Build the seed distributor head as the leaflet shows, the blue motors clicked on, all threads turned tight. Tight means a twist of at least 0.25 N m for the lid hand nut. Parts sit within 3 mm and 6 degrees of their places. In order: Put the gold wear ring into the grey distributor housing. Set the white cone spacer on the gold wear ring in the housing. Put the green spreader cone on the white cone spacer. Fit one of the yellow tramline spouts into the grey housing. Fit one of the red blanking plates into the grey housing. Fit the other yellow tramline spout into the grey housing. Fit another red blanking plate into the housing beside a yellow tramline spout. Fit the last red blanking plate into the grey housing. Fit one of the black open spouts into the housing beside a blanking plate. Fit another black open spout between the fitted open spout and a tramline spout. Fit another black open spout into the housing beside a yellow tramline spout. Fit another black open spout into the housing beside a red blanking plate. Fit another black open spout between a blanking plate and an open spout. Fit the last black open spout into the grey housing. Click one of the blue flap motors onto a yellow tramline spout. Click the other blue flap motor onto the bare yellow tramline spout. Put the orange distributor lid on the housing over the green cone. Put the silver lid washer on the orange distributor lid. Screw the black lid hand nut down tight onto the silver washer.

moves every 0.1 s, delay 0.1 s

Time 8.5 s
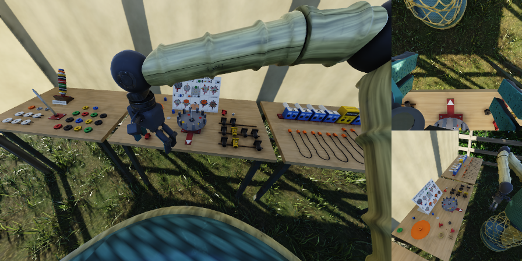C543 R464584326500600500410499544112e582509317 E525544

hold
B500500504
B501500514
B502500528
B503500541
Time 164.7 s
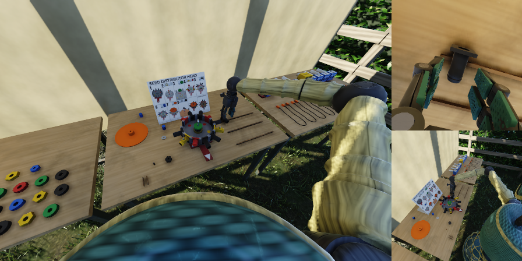C548 R555654427500600500593500536050e632564341 E496548

R499521501501500500500e497509503
R500520500e498509502
R500514500e499507501
R499507500e499503501
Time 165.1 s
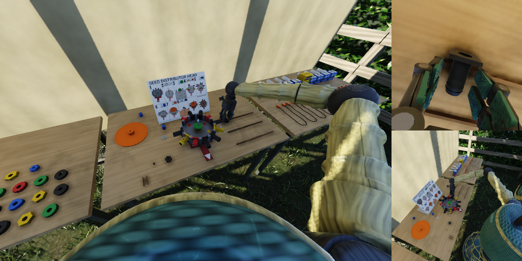C548 R555662428500600500593500536050e631567343 E496548

R500502499e501503500
Re501503500
hold
R500501500500500500467
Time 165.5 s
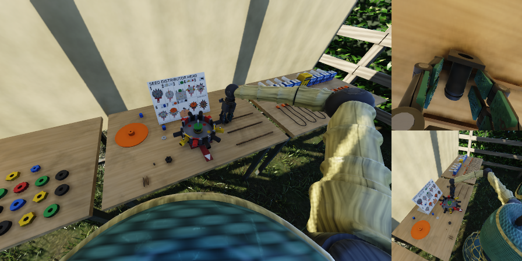C548 R555665428500600500593500536050e631570343 E496548

hold
hold
hold
hold
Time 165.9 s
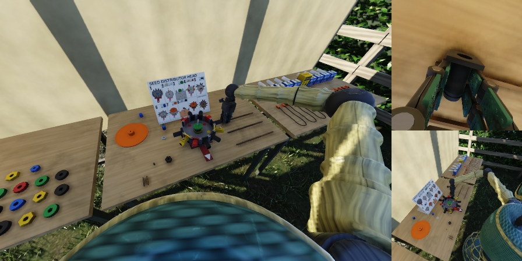C548 R555665428500600500593500536027e631570343 E496548

hold
R499495499
R499488499
R497475499500502500500
R492462497500505500500
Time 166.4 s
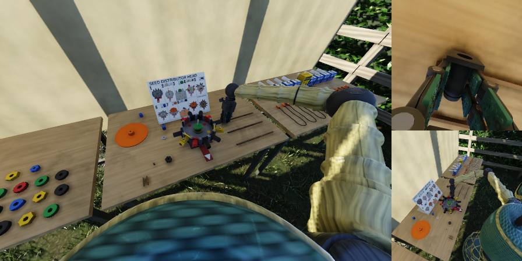C548 R555663428500600500593500536027e631569342 E496548

R481452493500513500500
R468449488499522500500
R456453484499530499500
R448461481499535499500
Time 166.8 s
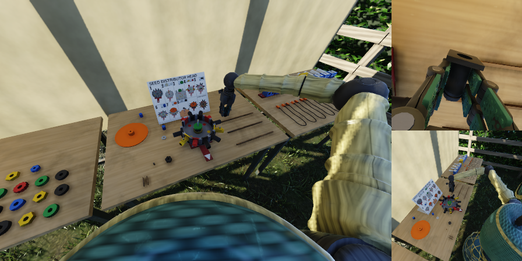C548 R547644425499600501599501517027e630559342 E496548

R443475479500539500500e469466513
R441487478500541500500e457449513
R441494477500542500500e445437511
R441497477500543500500e441442509
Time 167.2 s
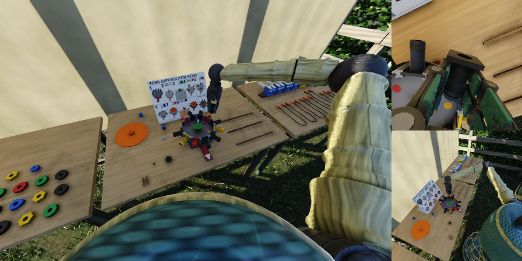C548 R523632416500600500592500461027e616542348 E496548

R441499477500543500500e445461509
R442500478500542501500
R442501478500542501500
R441500478500542500500
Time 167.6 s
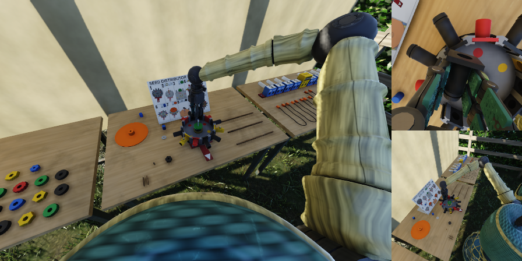C548 R497631407500600500550500414027e591524352 E496548

R444499479500538500500
R454500483500532500500
R470503489500522500500
R485506494500512501500
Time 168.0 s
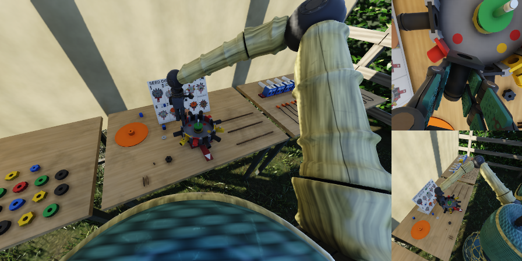C548 R474631399501600500496500400027e569516354 E496548

R494506497500505501500
R499505499
hold
R500501500
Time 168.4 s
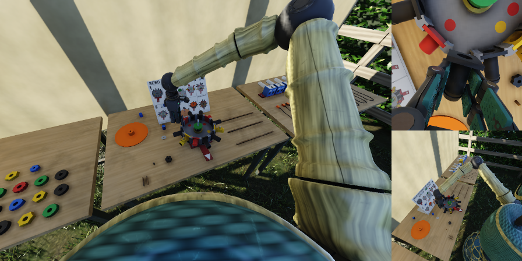C548 R469634397500600500485500401027e564516355 E496548

hold
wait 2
R500501500
R500502500
R500504500501501500500
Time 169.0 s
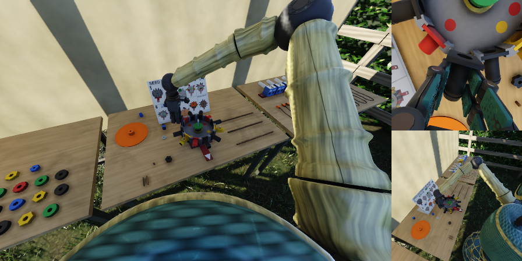C548 R469635397500600500485500401027e564516355 E496548

R499506500
R499507500500500500500
R500508500
R500512500
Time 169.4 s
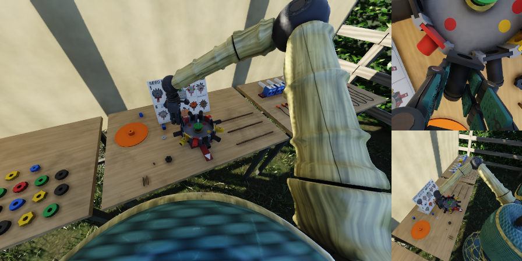C548 R469637397500600500484500401027e563517355 E496548

R500514500
R500515500
R500514500
R500511500
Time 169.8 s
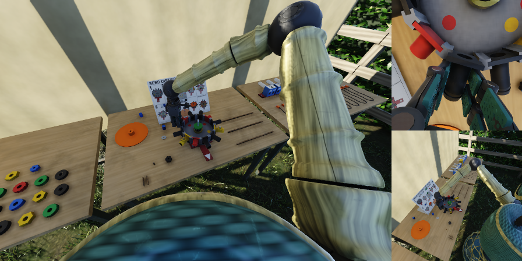C548 R469643397500600500484500401027e562520357 E496548

R500508500
R500505500
R500503500
hold
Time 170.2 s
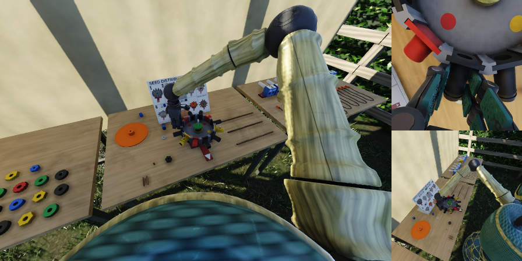C548 R469647397500600500484500401027e561522358 E496548

hold
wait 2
R500500500500500500513
hold
hold
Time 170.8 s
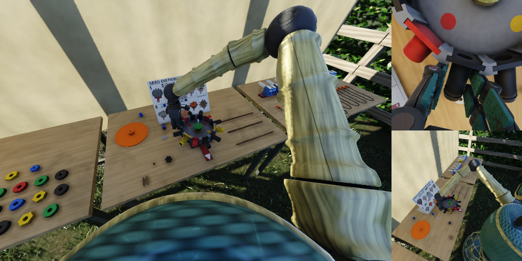C548 R469647397500600500484500401040e561522358 E496548

hold
R499497500500499500500
R497492500
R493482503500497500508
R486470507500493500500
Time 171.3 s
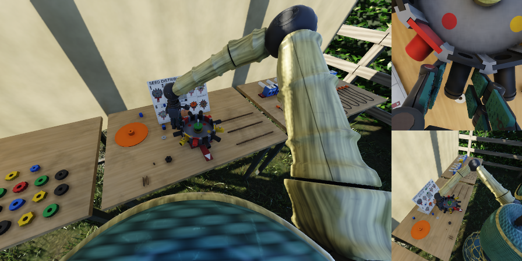C548 R469645397500600500485500401040e561522358 E496548

R479468511500488500500
R472477515500485500500
R468495517500483500500
R466514518500482500500
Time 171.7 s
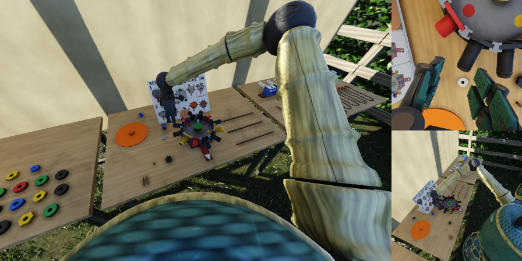C548 R460633402500600500501500400048e557521358 E496548

R468530518500482500500
R470540516500484500500
R476542512500487500500
R484538508501491501500
